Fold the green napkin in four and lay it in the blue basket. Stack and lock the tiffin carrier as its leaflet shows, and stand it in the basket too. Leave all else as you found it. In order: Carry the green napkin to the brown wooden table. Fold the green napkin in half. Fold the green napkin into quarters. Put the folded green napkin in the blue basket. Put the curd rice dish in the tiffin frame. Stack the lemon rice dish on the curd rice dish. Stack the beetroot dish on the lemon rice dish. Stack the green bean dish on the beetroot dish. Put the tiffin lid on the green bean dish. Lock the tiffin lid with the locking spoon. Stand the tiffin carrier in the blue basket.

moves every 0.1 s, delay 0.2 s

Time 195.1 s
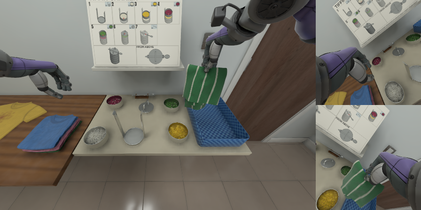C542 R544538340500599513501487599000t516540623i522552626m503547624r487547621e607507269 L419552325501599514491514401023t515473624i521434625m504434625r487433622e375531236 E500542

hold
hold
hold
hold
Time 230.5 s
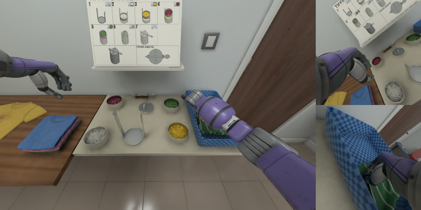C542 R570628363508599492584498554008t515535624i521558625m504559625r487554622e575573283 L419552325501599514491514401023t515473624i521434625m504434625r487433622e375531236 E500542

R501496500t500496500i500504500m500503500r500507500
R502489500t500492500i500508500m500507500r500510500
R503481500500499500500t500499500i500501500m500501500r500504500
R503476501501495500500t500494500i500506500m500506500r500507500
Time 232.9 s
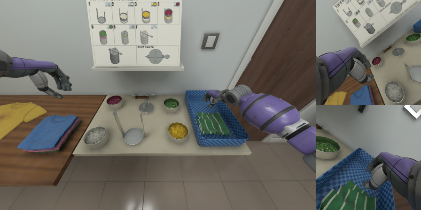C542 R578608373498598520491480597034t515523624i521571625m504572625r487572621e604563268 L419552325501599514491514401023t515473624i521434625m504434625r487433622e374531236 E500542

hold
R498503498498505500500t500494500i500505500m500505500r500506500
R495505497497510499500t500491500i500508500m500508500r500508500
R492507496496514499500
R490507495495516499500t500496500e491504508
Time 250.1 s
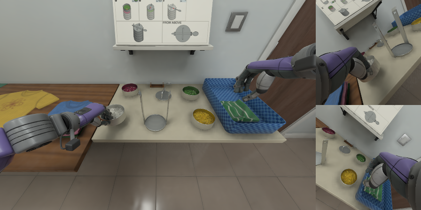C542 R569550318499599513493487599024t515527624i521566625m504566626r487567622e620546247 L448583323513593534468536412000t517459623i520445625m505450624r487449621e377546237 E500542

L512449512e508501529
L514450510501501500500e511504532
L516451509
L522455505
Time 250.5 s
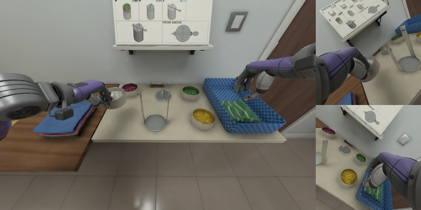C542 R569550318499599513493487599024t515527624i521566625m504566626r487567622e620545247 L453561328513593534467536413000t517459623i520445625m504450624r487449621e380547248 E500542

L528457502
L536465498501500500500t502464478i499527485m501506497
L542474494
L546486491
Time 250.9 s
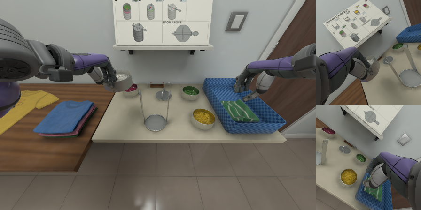C542 R569550318499599513493487599024t515527624i521566625m504566626r487567622e621546247 L465543329514593534467536413000t517459623i520445625m504450624r487449621e391547268 E500542

L550496490501501500500
L550506491e536499531
L545511492t501464478
L535512493
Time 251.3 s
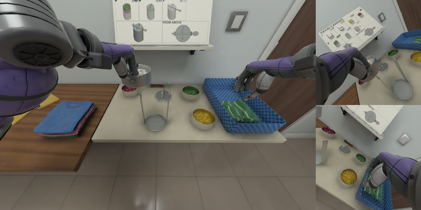C542 R569550318499599513493487599024t515527624i521566625m504566626r487567622e620546247 L486541325514593534466537413000t517459623i520445625m505450624r487449621e407546284 E500542

L524509496501500499500
L512505498
hold
Lt500464478i498528484r502507497
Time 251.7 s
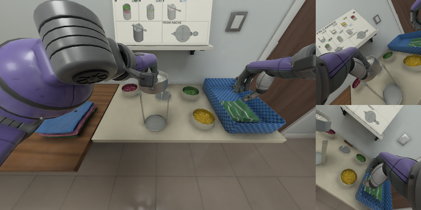C542 R569550318499599513493487599024t515527624i521566625m504566626r487567622e620546247 L497545323514593535467538413000t517459623i520445625m505450624r487449621e416547289 E500542

hold
hold
L501507499501500502500
L502516499501500503500t499464479m500505498
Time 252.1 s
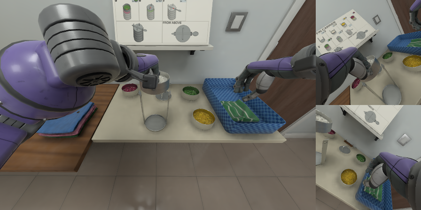C542 R569550318499599513493487599024t515527624i521566625m504566626r487567622e621546247 L497545323514593535467538413000t517459623i521445625m505450624r488448621e416547289 E500542

L502524499501500502500
L500530499
L499538499500500500500
L500544500e490523485
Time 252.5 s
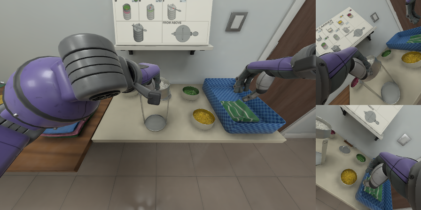C542 R569550318499599513493487599024t515527624i521566625m504566626r487567622e620546247 L497555323511593536466537414000t517459623i521445625m505449624r488448622e415553287 E500542

L500548500499500500500
L500547499
L500549499499500500500
L500547499499500500500
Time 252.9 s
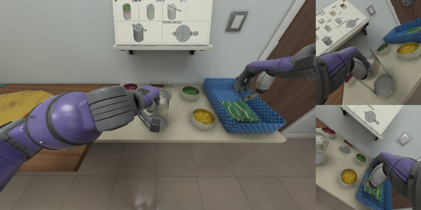C542 R569550318499599513493487599024t515527624i521566625m504566626r487567622e620545247 L497575323511593534466536413000t517459623i521446625m505449624r488448622e411564280 E500542

L500542499e494516484
L499535499499500500500
L499524499
L500515500
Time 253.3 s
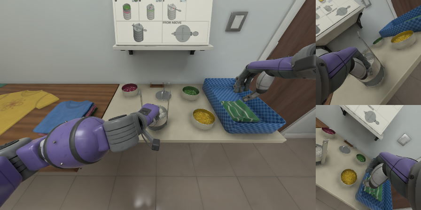C542 R569550318499599513493487599024t515527624i521566625m504566626r487567622e621546247 L497593322511594533466534413000t517459623i521445625m505449624r488448622e409572273 E500542

L501507501501500500500
L500504502502500500500
L500504501504500500500t498465479m499504498r501508495
L500506500505500500500
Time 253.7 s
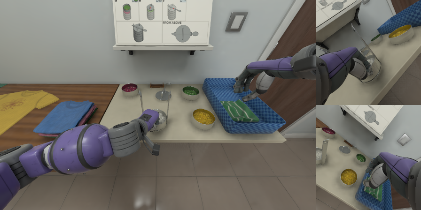C542 R569550318499599513493487599024t515527624i521566625m504566626r487567622e621546247 L497598323511594533466535413000t517459623i521446625m505449624r488448622e409574271 E500542

hold
hold
hold
L500501500t498481492i499515494m500502500r500504498
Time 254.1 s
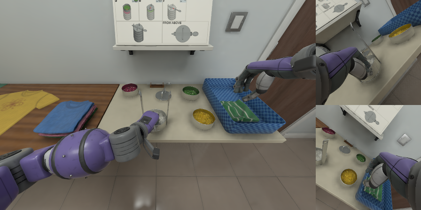C542 R569550318499599513493487599024t515527624i521566625m504566626r487567622e621546247 L497599323511592537466539414000t516459623i521445625m504449624r488448621e409575270 E500542

Lt501500500i500501500m500501500r500500501
Lt500501500i500499500m500499500r500499500
Lt500501500i499499500m500498500r500499500
Lt499501499i500498499m500497499r500498499
Lt499502500m500497500r500497499
Lt499506500i500495499m500492500r500494500
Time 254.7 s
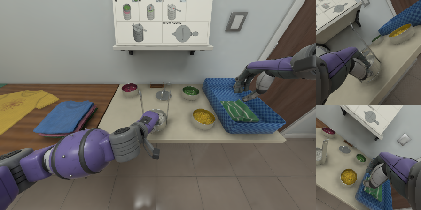C542 R569550318499599513493487599024t515527624i521566625m504566626r487567622e621546247 L497600323511592537466539414002t517462624i521443626m503447624r488446622e409575270 E500542

Lt498507501i500495500m500493501r500493500
Lt499505501i500497500
Lt499502500r500497500
R499505501501499500500t500501500i500499500m500499500r500499500 L500494500t500503500i500497500m501496501r500495501
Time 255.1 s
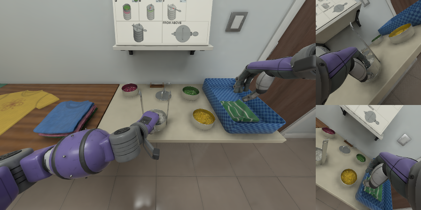C542 R569550318499599513493487599024t515527624i521566625m504566626r487567622e621546247 L497600323511592537466539414014t515468624i521438625m503440625r488439621e409575270 E500542

R497514502502497500500t500507499i500496499m500497499 L500483500
R495527503503495501500t500501500i500499500m500499500 L503470497499500500500t500504500i500496500m500495500r500496500e504489514
R492541505505493502500t501508498i500495499m500497499 L509459493498499500500m500497500e514486523
R491549507506492501500t500498501i500501501m499500500 L512452491497497500500e522484528
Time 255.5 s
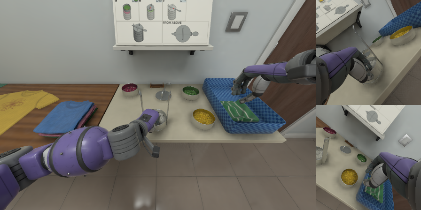C542 R568556319498599516489484598018t515531624i521564625m504565625r487566622e622547243 L498593322511592537466538414020t515471624i521435625m504436625r488435622e410573273 E500542

R491552507506491501500 L509449492496496501500r500499500e526480530
R490553507506490502500m500501500 L498448497496495501500e518475526
R490552507506490502500 L483452503496495501500e502472516
R491545506506492501500 L469458507496496500500e486473504
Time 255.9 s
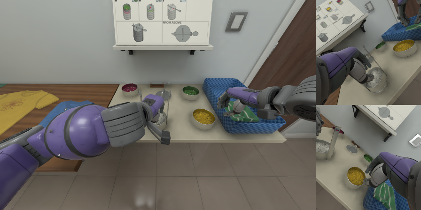C542 R563578323494597523477476594020t515530624i521564626m504564625r487566622e623550234 L500571319509594533470534411024t515472624i521434625m504434625r488433621e418564284 E500542

R493535504505494501500 L458465509496496500500e473476494
R496520502 L452473508496496501500
R498509501501499500500 L449477505496496501500
L448483501496496500500
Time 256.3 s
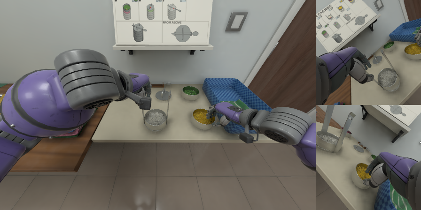C542 R561593325490595529469469590020t515529624i521564626m504565625r487566622e621557231 L484556322506596527476528407024t515472624i521434625m504434625r488433621e409554283 E500542

L446487498497495500500
L444491497496495501500
L444493497496495501500
L445497497495495501500e467485456
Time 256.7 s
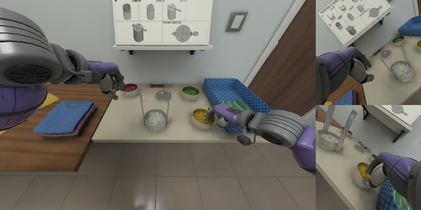C542 R560593325490595529468469590020t515529624i521564626m504565625r487566622e621558231 L460550322504597522482523404024t515472624i521434625m504434625r488433621e393549269 E500542

L445500496495494501500e470482453
L453502495496495501500
L465502495497496500500
L479502496497498500500
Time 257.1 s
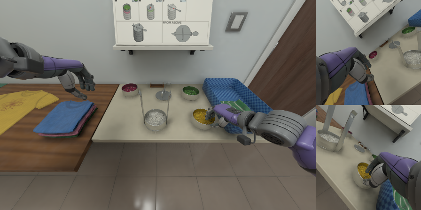C542 R560593325490595529468469590020t515529624i521564626m504565625r487566622e621558231 L438549320502599516489516402024t515472624i521434625m504434625r488433621e380542250 E500542

L491501499
hold
hold
hold
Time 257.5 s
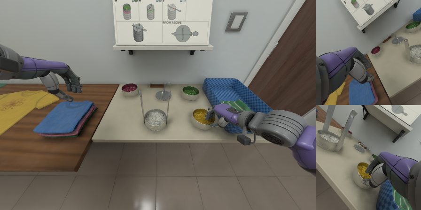C542 R560593325490595529468469590020t515529624i521564626m504565625r487566622e621558231 L432550319502599514491514401024t515472624i521434625m504434625r488433621e378540245 E500542

R500507500
R501513500500499501500t500503500i500496500m500498501r500497500
R501516500t500506500i500494500m500496501r500495500
R500515500i500493500m500495500r500495500
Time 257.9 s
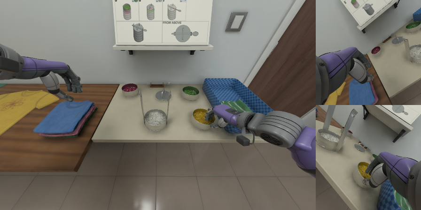C542 R561596325489595529468469589019t515530624i521564626m504564625r487565622e621559231 L432550319502599514491514401024t515472624i521434625m504434625r488433621e378540245 E500542

R499510500t500505500i500493500m500494500r500495500
R500504500t500505500i500493500m500494500r500495500
Rt500505500i500493500m500494500r500495500
Rt500503500m500494499r500495500
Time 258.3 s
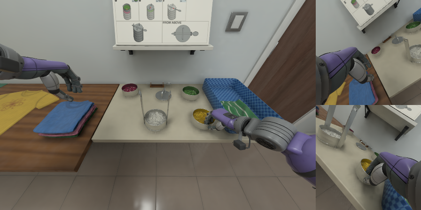C542 R560600325489595529468469589005t515536625i521555626m504558626r487559622e620561230 L432550319502599514491514401024t515472624i521434625m504434625r488433621e378540245 E500542

Rt500507497i500493497m500497498r500493500
Rt502524490i499483493m500495497r501495499
Rt505538479i498476488m501491495r501494497
Rt506542475i497474486m501491495r501492496
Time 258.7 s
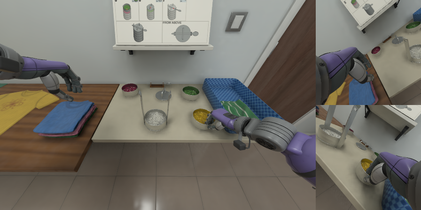C542 R560600325489595529468469589000t515538624i522552626m504552624r487554623e620561230 L432550319502599514491514401024t515472624i521434625m504434625r488433621e378540245 E500542

Ri496473485m500491495r501493497
R500498500
R500490500502500501500
R499479500505500502500t504539476
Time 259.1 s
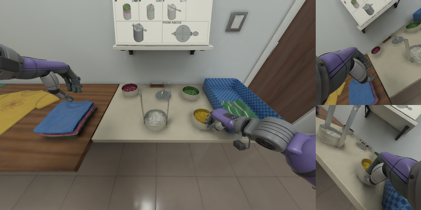C542 R560600325489595529468469590000t517540624i521553626m503550623r488553622e620561230 L432550319502599514491514401024t515472624i521434625m504434625r488433621e378540245 E500542

R493467501
R485456503502500500500
R481450505502501500500
R480450504
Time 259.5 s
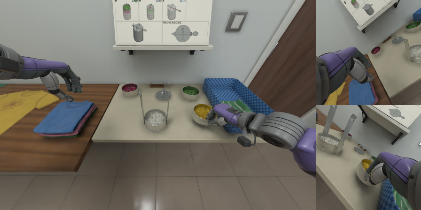C542 R557587326488594533468465588000t516540624i521553626m503550623r488553622e621558232 L432550319502599514491514401024t515472624i521434625m504434625r488433621e378540245 E500542

R480450503
R479451502
R476453502
R473453501
